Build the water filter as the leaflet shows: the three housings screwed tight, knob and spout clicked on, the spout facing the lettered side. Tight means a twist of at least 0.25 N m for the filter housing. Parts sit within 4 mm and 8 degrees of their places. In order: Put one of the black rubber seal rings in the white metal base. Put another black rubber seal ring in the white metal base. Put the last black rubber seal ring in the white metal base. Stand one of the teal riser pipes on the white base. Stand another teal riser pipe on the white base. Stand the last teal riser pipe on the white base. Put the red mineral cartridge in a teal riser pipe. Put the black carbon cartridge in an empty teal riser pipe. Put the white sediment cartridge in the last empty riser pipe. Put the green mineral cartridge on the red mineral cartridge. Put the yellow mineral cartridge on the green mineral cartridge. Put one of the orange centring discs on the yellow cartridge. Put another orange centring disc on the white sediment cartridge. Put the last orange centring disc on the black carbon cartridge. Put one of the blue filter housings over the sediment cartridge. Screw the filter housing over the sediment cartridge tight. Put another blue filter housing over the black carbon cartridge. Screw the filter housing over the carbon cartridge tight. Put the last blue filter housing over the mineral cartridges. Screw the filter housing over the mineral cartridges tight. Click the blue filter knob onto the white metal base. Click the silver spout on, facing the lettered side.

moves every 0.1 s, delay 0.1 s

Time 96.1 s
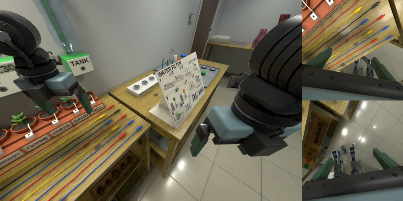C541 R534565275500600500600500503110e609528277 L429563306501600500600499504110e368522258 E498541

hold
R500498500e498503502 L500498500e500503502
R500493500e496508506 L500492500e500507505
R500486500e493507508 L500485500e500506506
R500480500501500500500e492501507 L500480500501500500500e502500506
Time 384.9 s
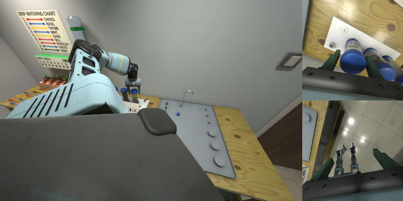C540 R567570213500600500540500408110e593550150 L461622417500600501401500490068e427532356 E566539

L500501500500448500500
L500500500500448500500
L499500500500448500500
L500499500501449500500
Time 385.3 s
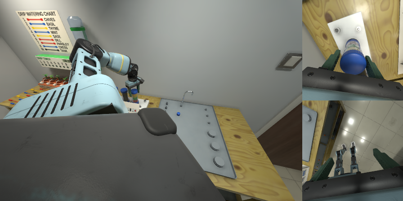C540 R567570213500600500540500408110e594550150 L461623417500600500437500422068e429531356 E566539

L501499500501459500500
L500500500500471500500
L500500500500484500500
hold
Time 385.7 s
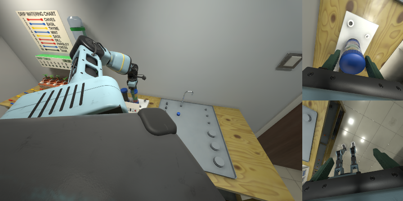C540 R567570213500600500540500408110e594550150 L461623417500600501495501400068e431529357 E566539

hold
L500500500500501500481
hold
hold
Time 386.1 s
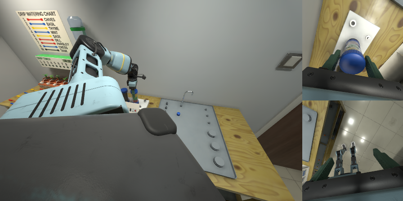C540 R567570213500600500540500408110e594550150 L461623417500600501499501400060e431529357 E566539

hold
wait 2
L500500500500521500500
L500501500499543500500
L500501500499551500500
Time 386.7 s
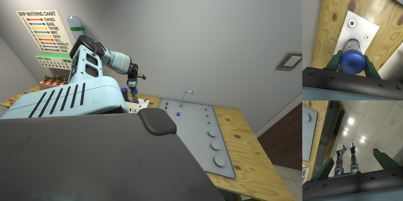C540 R567570213500600500540500408110e594550150 L461623417500600501486501401056e431529356 E566539

L500501500499552500500
L500501500499552500500
L500501501499551500500e495508499
L500501501500551501500
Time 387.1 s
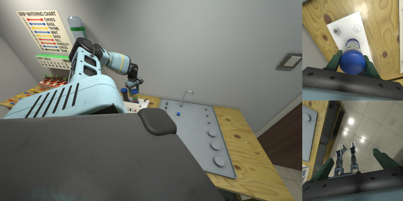C540 R567570213500600500540500408110e594550150 L461623417501600501420501439056e429531356 E566539

L500501501500552501500
L500501501500552501500
L501501501500552501500
L501501501500552501500
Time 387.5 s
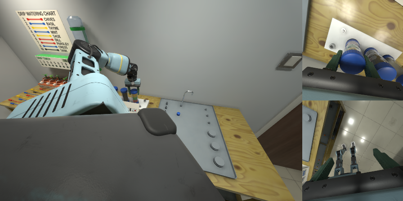C540 R567570213500600500540500408110e594550150 L461622416501600501401501513056e427532356 E566539

L501501501500552501500
L501501501500551501500
L501501501500551500500
L502501501500552500500
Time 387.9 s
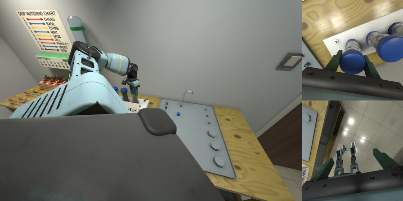C540 R567570213500600500540500408110e594550150 L461622416500600500439500579056e426534356 E566539

L502501501500552500500
L502501500500552500500
L502501500500552500500
L502501500500552500500e497506500
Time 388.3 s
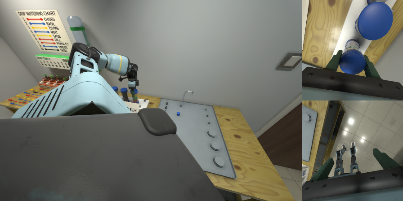C540 R567570213500600500540500408110e594550150 L460622417500600501513499599056e426534356 E566539

L502501500499551500500
L502501499499551500500
L502501499499552500500
L502501499499552500500
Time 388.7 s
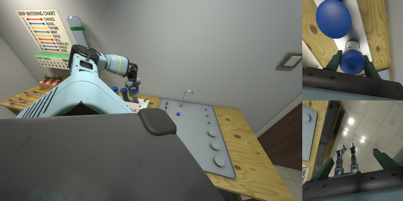C540 R567570213500600500540500408110e594550150 L461622417501600501579499561056e425536355 E566539

L502501499499550500500
L501501499500541501500
L501501499500529501512
L501501499500515501500
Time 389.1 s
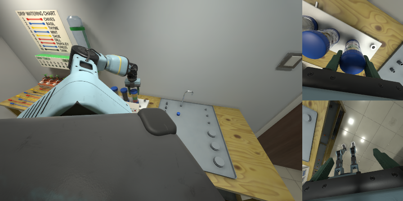C540 R567570213500600500540500408110e594550150 L461622417501600501600499494056e424537355 E566539

L501501499500505501500
hold
L499500500500496500500
L499500500500478500500
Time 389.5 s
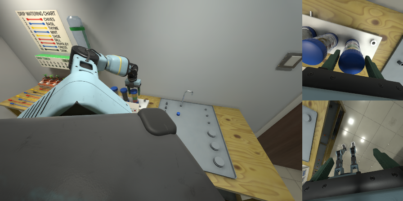C540 R567570213500600500540500408110e593550150 L461623417500600501598500480068e424537355 E566539

L500500500500458500500
L500500500500449500500
L500500500500448500500
L500500500500448500500e499502500
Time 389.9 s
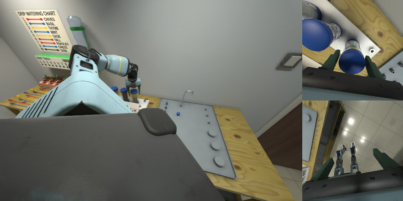C540 R567570213500600500540500408110e593550150 L461623416500600500595500532068e425536356 E566539

L500500500501448500500
L500500500501448500500
L500500500500448500500
L501500501500448499500
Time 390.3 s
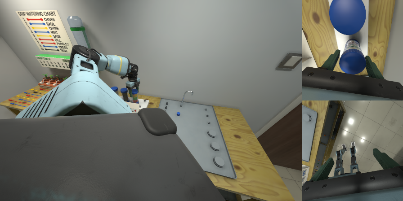C540 R567570213500600500540500408110e594550150 L461623416500600500544500590068e425536356 E566539

L500500500501448500500
L499500500501448500500
L500500500500449500500
L500499500500448500500
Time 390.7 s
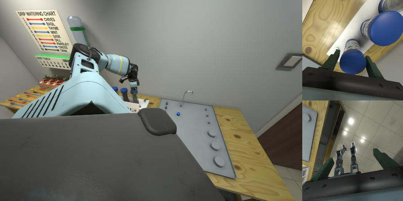C540 R567570213500600500540500408110e594550150 L461623417500600501467499594068e426535356 E566539

L500500500500448500500
L500500500501448500500
L500500500500448500500
L500500500500448500500e500501500
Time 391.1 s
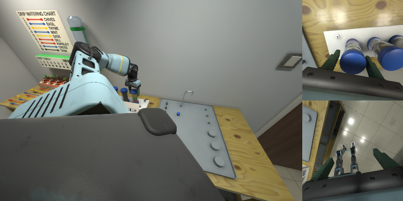C540 R567570213500600500540500408110e594550150 L461623417500600501410500543068e427533356 E566539

L500500500500448500500
L500500500500449500500
L500499500501448500500
L500500500501448500500
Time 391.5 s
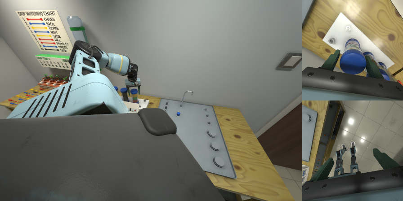C540 R567570213500600500540500408110e594550150 L461623417500600500406500467068e428533356 E566539

L500500500500448500500
L500500500500448500500
L500500500500450500500
L501500500500459500500
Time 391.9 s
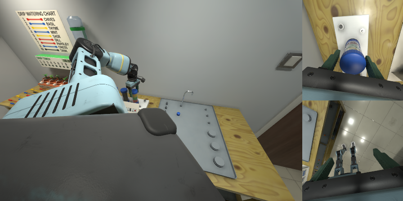C540 R567570213500600500540500408110e594550150 L461623417500600500458501409068e429530356 E566539

L500500500500471500500
L500500500500485500500
L500500500500495500500
hold
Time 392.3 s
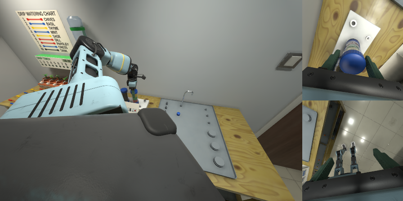C540 R567570213500600500540500408110e593550150 L461623417500600500502500400068e431529357 E566539

L500500500500501500481
hold
L500500500500500500500
hold
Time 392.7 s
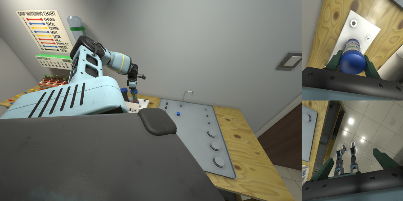C540 R567570213500600500540500408110e594550150 L461623417500600500502500400057e431529357 E566539

hold
L500500500500500500492
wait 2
L500500500500522500500
L500500500500545500500
L500500500500552500500
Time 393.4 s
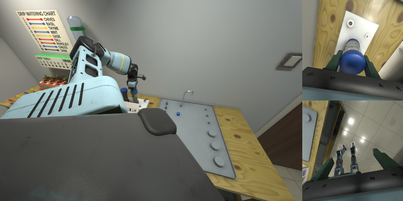C540 R567570213500600500540500408110e593550150 L461623416500600500480500402056e431529357 E566539

L500500500500552500500
L500500501500553500500e494507499
L500500501499553500500
L500500501499553500500
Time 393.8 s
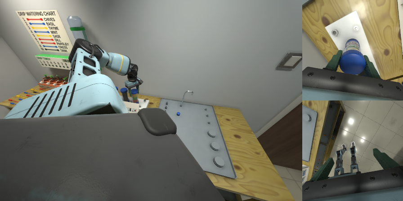C540 R567570213500600500540500408110e593550150 L461623416501600501416501446056e428531356 E566539

L500500501500552500500
L500500501500552500500
L501500501500553501500
L501500501500553501500
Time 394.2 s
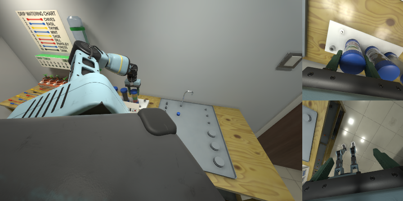C540 R567570213500600500540500408110e594550150 L461623416501600500403501523056e427533356 E566539

L501500501500553500500
L501500501500553500500
L502500501500552500500
L502501501500552500500
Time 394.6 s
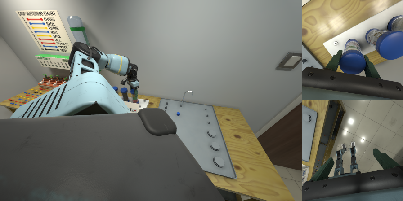C540 R567570213500600500540500408110e594550150 L461623416501600500449500586056e426534356 E566539

L502501501500553500500
L502501500500553500500
L502501500500553500500
L502501500500553500500e497506500
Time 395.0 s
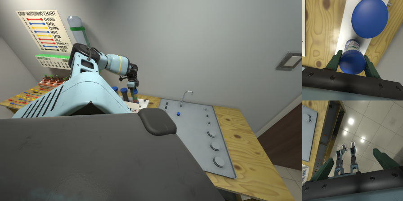C540 R567570213500600500540500408110e594550150 L460623417501600500526500597056e426535356 E566539

L502501500500553500500
L502501499500553500500
L502501499500552500500
L502501499500552500500
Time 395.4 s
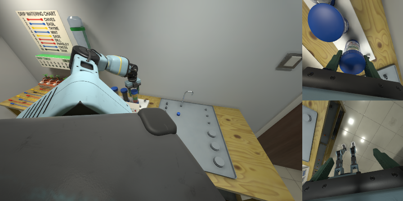C540 R567570213500600500540500408110e594550150 L461624417501600501587499549056e425537355 E566539

L502501499500551500500
L501501499500542500500
L501501499500530501512
L501501499500516501500
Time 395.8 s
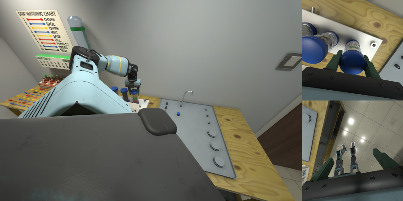C540 R567570213500600500540500408110e594550150 L461624417501600501599499483057e425537355 E566539

hold
L500500500500501500500
L500500500500497500500
L500500500500478500500
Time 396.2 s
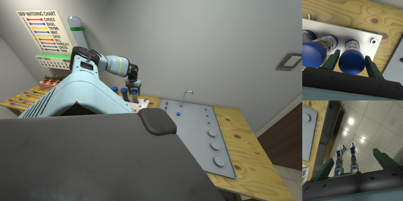C540 R567570213500600500540500408110e594550150 L461624417500600501597500474068e425538356 E566539

L500500500500459500500
L499500500500451500500
L500499500500450499500
L500500500500450500500e499501499
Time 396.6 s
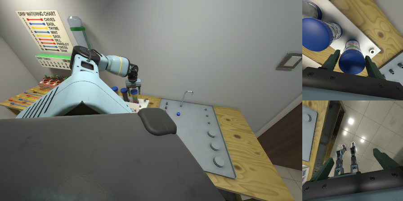C540 R567570213500600500540500408110e594550150 L461624417500600500594500533068e425537356 E566539

L500500500500449500500
L500500500501449500500
L500499500501450500500
L500500499500450500500
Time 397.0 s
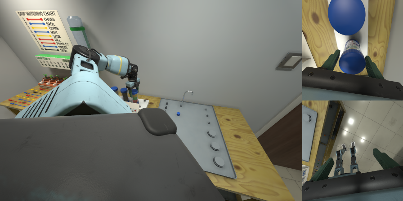C540 R567570213500600500540500408110e594550150 L461623417500600501545499590068e425536356 E566539

L500500500500449500500
L500500501500449500500
L500500500500450500500
L500500500501450500500
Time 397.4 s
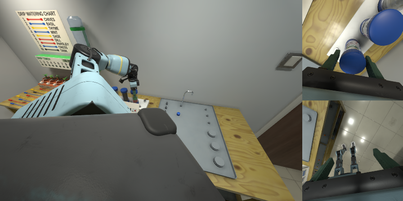C540 R567570213500600500540500408110e594550150 L461624417500600500470500595068e426535356 E566539

L500500500501450500500
L500500500500450500500e501499500
L500500500500449500500
L500500500500449500500
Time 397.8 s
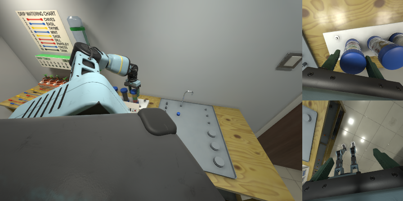C540 R567570213500600500540500408110e593550150 L461624417500600500412500548068e427534356 E566539

L500500500500450500500
L500500500501450500500
L500500500501449500500e500497499
L500500500500449500500
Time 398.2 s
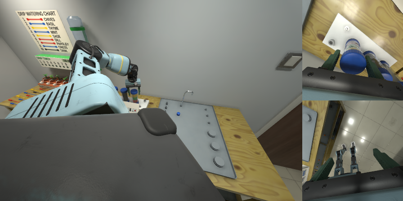C540 R567570213500600500540500408110e593550150 L461623417500600501404501473068e428533356 E566539

L500500500500450500500
L500500500500450500500
L501500500500452500500
L500500500500461500500
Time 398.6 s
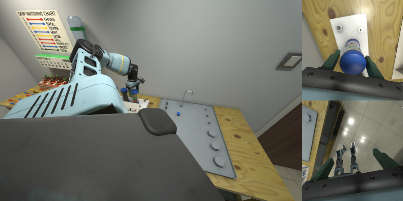C540 R567570213500600500540500408110e593550150 L461624417500600500449500414068e429532356 E566539

L500500500500472500500
L500500500500485500500
hold
hold
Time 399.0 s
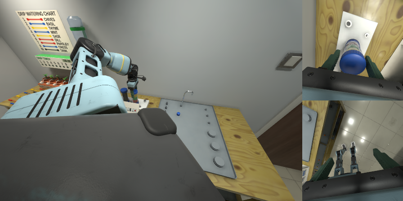C540 R567570213500600500540500408110e593550150 L461624417500600500482500402068e430531357 E566539

L500500500500500500478
hold
hold
hold
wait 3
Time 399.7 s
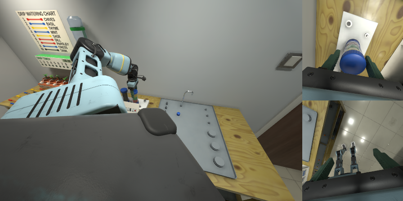C540 R567570213500600500540500408110e593550150 L461624417500600500482500402065e430531357 E566539

hold
hold
hold
L500500500500522500500
L500500500500544500500
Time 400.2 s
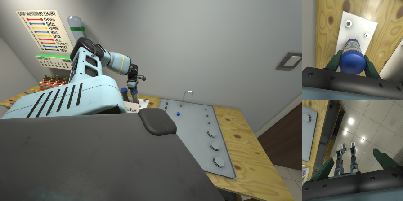C540 R567570213500600500540500408110e593550150 L461624417500600500478500403056e430531357 E566539

L500500500500552500500
L500500501500552500500
L500500501500552500500e494507499
L500500501500552500500
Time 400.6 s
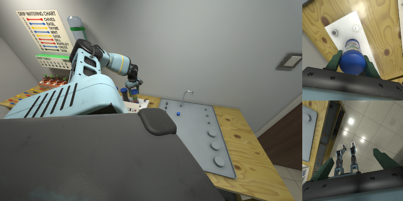C540 R567570213500600500540500408110e594550150 L461624416500600501416501446056e429532356 E566539

L500500501500552500500
L501500501499552500500
L501500501499553500500
L501501501500553500500
